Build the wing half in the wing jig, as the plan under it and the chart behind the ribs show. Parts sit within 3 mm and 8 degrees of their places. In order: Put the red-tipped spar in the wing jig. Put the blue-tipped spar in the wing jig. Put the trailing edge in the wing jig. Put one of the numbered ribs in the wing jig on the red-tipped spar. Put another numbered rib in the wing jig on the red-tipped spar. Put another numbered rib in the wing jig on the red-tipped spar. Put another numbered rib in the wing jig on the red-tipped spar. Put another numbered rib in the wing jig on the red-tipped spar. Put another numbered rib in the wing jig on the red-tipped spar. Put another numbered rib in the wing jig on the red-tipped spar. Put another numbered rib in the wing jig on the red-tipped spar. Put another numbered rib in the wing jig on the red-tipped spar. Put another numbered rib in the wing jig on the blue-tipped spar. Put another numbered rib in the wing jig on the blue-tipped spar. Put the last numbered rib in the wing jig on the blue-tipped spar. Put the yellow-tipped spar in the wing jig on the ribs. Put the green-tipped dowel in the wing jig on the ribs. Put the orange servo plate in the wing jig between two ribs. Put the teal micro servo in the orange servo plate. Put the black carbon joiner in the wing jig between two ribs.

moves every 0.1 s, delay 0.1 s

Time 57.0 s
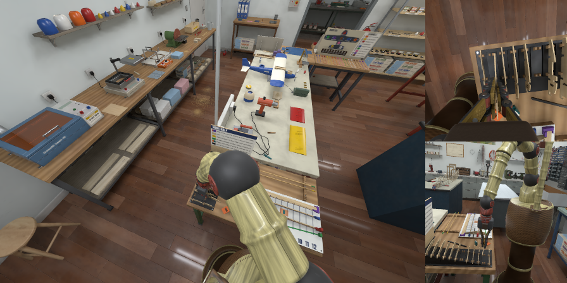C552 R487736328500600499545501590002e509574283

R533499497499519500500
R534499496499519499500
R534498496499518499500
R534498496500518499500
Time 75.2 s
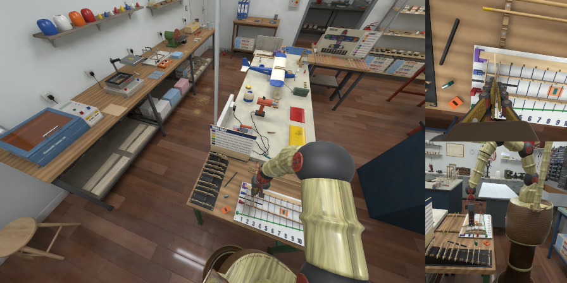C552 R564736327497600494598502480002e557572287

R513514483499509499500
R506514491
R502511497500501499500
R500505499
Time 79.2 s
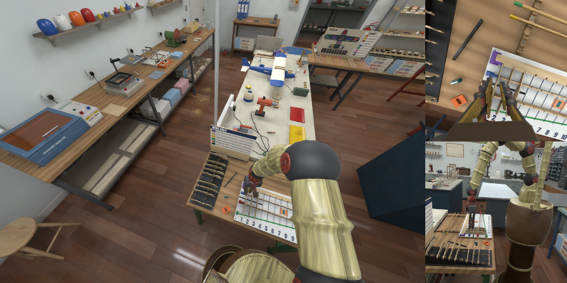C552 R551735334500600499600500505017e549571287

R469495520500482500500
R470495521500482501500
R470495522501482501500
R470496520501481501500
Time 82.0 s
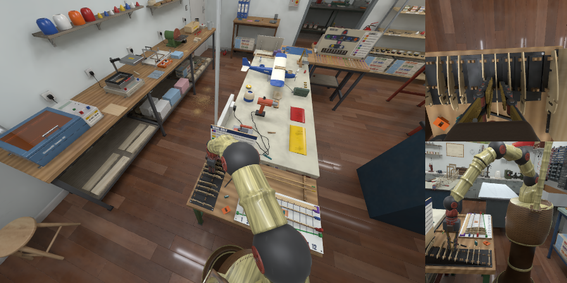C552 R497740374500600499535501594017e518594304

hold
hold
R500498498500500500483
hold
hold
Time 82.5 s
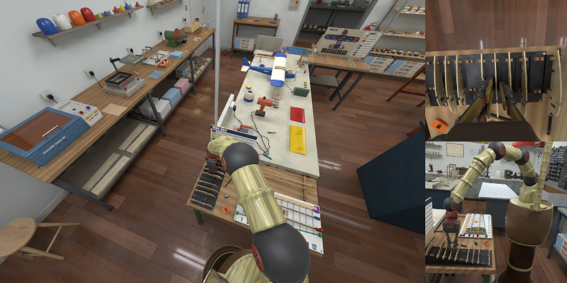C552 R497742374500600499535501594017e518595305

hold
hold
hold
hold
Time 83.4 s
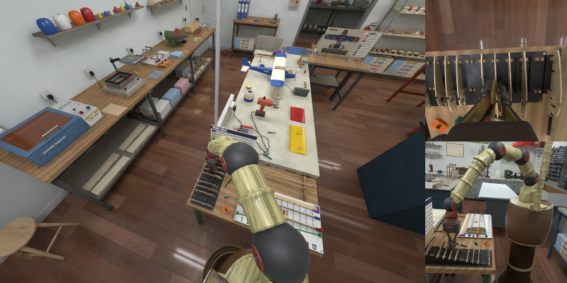C552 R497742374500600499535501594002e518595305

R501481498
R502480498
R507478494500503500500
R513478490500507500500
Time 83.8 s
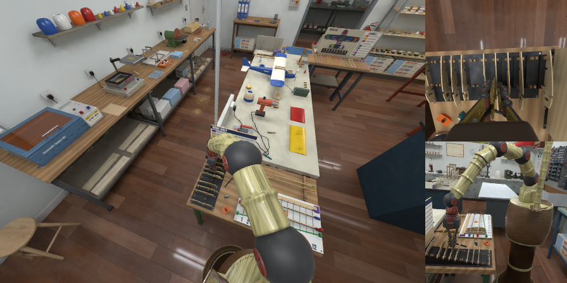C552 R498733373500600499536501593001e519589302

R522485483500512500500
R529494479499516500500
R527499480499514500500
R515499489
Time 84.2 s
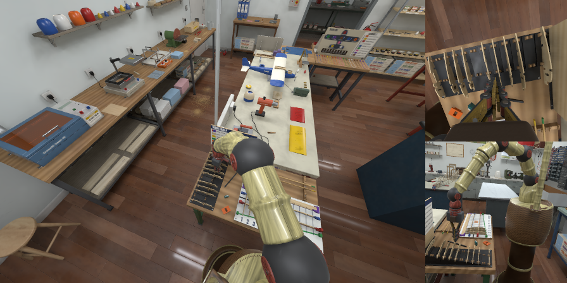C552 R507730367499600499552501586000e523583299

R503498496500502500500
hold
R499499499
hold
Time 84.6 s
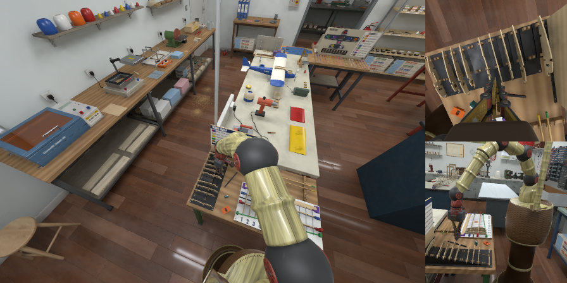C552 R509730366499600499555501584000e525582298

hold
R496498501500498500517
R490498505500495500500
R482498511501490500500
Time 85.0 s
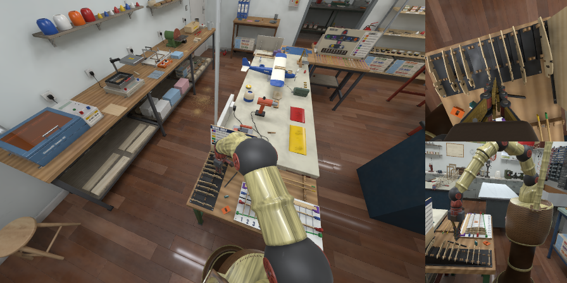C552 R508730367499600499553501585000e524582298

R476498516501487500500
R477502515501487500500
R482506511500490500500
R490508505500494500500
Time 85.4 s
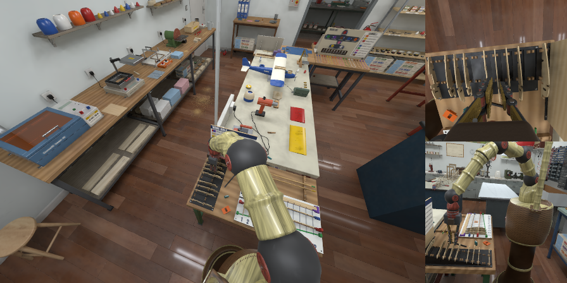C552 R499732373500600499538501593017e520586301

R497506501501497500500
R500503498
R501500498
hold
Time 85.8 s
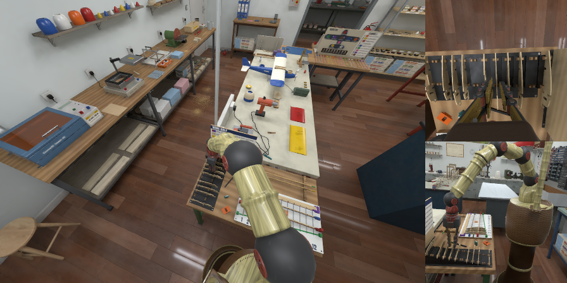C552 R497734374500600500534500594017e518590302

hold
R500502499
R499506499
R499511499
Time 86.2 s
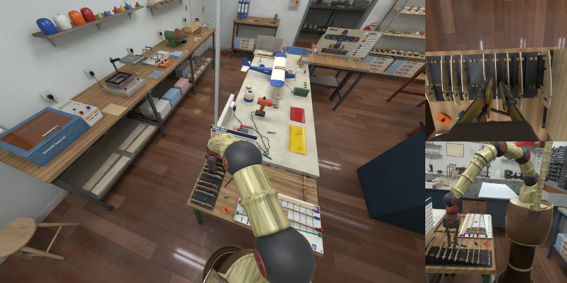C552 R497736374500600500534500594017e518590303

R499513500
R500511499
R500507498
hold
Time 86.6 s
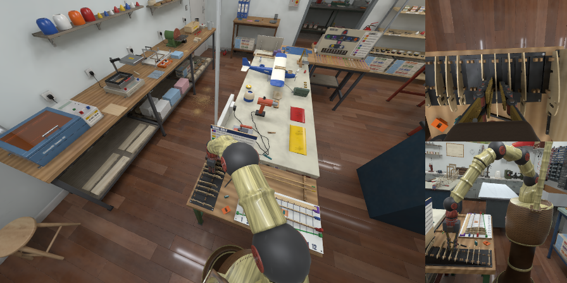C552 R497741374500600500534500594017e518595304

R501499498
R501498499500500500483
hold
R500498499
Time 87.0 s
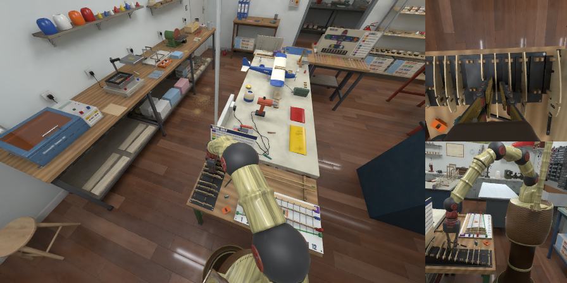C552 R497742375500600499534500594017e517595305

hold
hold
hold
hold
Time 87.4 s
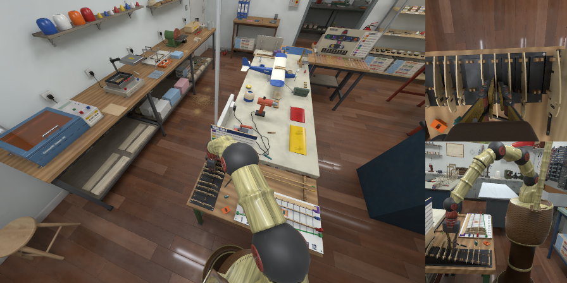C552 R497742374500600499534501594005e518595305

hold
hold
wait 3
R500492498
R500486498
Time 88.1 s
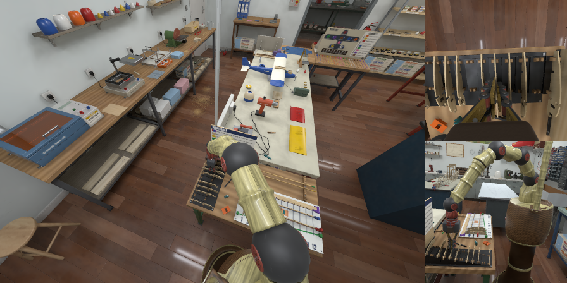C552 R497742374500600499534501594002e517595305

R500481498
R502480497500501500500
R507478494500504500500
R514478490500507500500
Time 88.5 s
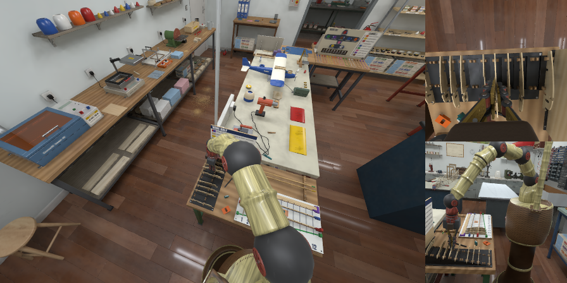C552 R497736374500600500535500594002e518591303

R523485484499512500500
R529493479499516500500
R533500475499518500500
R534501475499518500500
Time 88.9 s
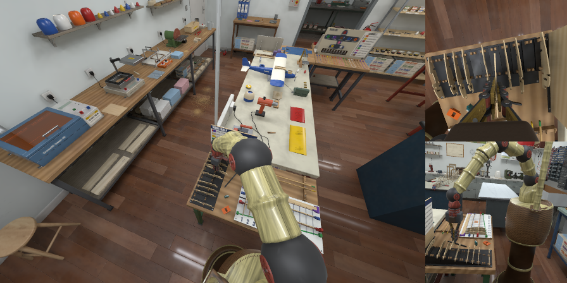C552 R506730369500600499549501587002e523583299

R534501475499518500500
R534501475499518500500
R534501475499519500500
R534501474498519499500
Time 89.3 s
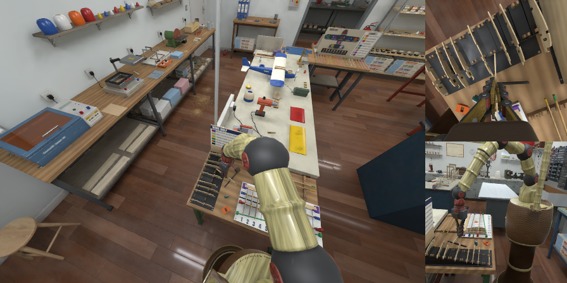C552 R520731359499600499570502571002e531578296

R534501475499519499500
R534502475499518499500
R534501475499518500500
R534501474498518500500
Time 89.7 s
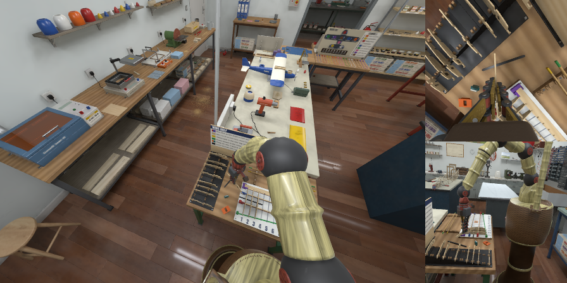C552 R535733347498600497589503546002e541574292

R534501475499519499500
R534501475499519499500
R534501475499518499500
R534501475498518499500
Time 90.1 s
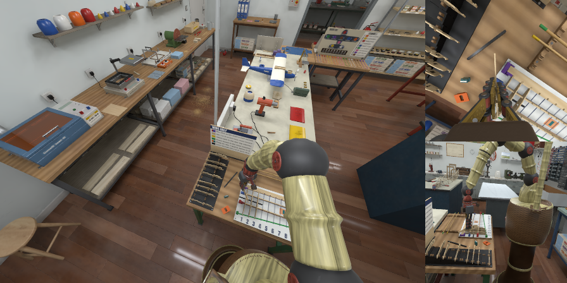C552 R547734339498600496597503523002e547573289

R534501475499518499500
R534501474499518499500
R534501474499519498500
R534501475498519498500
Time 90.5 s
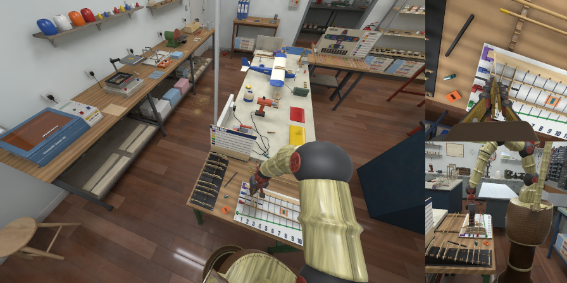C552 R561735328497600495600503497002e556571286

R533503477498517499500
R530505478499516499500
R522510483499512499500
R513514489499507499500
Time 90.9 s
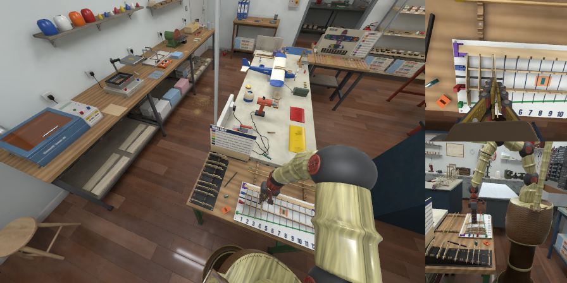C552 R576737318497600494595501469002e566572283

R505513495500503499500
R502509498
R500504498
R500500498500500500500
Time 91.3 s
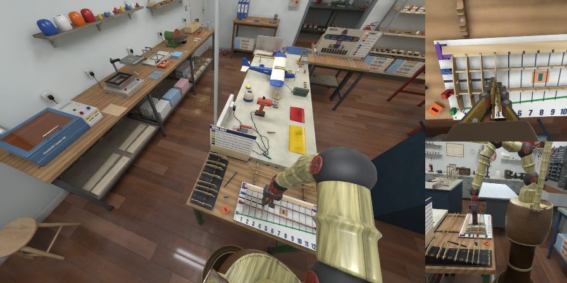C552 R578743316497600494594500465002e568576285

hold
hold
R500501499
R500503499
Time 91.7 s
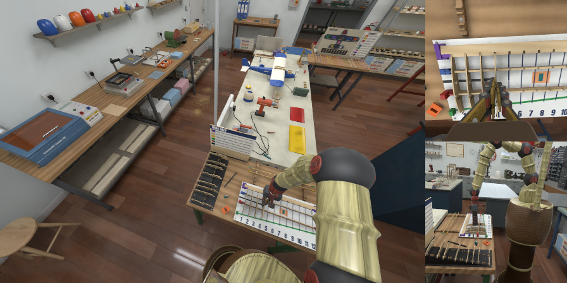C552 R578743317497600494594500465002e568576285

R500504499
R501504499
R501504499
R501503500
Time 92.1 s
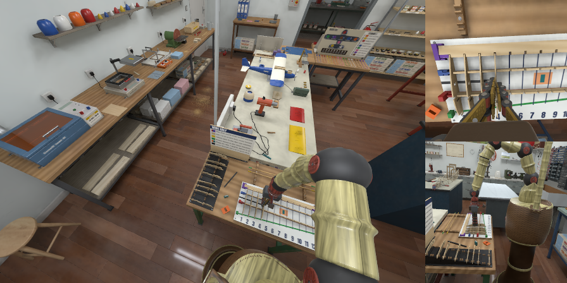C552 R578745317497600494594500465002e569578287

R500503500501500500500
R500504498502500499500
R499505497504500498500
R499503497505500498500
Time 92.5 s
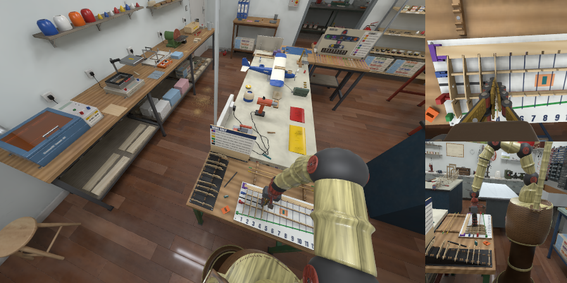C552 R578747317498600495594500465002e569579287

R500501497
R501500498501499500500
hold
hold
